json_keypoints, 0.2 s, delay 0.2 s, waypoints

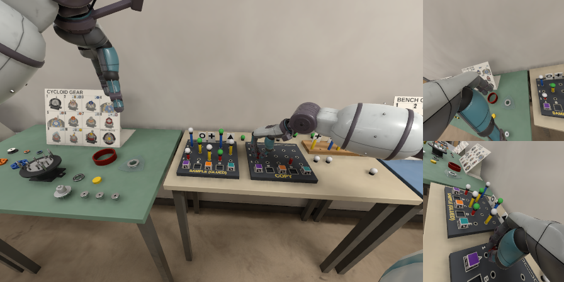R 620 -519 892, 5 1 -100, 98 18 5, 1, tips 22 46 152, 33 67 154, 9 68 154. L 717 -41 1208, 0 0 -100, -100 0 0, 119, tips 22 14 152, 30 -130 154, 6 -130 154. Base. Camera 229 -45 1352, 71 -42 -56, -50 -86 0
{"right": {"points": [614.2, -520.4, 1012.2, 609.6, -520.9, 891.8, 630.3, -517.1, 892.9], "thumb": [22.1, 45.9, 152.4], "index": [33.4, 66.9, 154.5], "middle": [8.6, 67.8, 154.1]}, "left": {"points": [717.3, -41.8, 1327.9, 647.4, -41.5, 1208.2, 786.4, -41.4, 1207.6], "thumb": [21.5, 13.6, 151.9], "index": [29.9, -129.7, 153.6], "middle": [5.8, -130.2, 154.5]}, "base": [0.0, 0.0, 0.000]}

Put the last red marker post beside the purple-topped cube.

{"right": {"points": [614.2, -520.0, 1009.4, 610.3, -519.9, 889.0, 629.9, -516.3, 890.1], "thumb": [22.5, 53.7, 150.1], "index": [32.4, 62.8, 153.3], "middle": [9.0, 63.8, 152.3]}, "left": {"points": [716.9, -40.6, 1328.0, 647.3, -40.7, 1208.1, 786.3, -40.6, 1208.0]}}
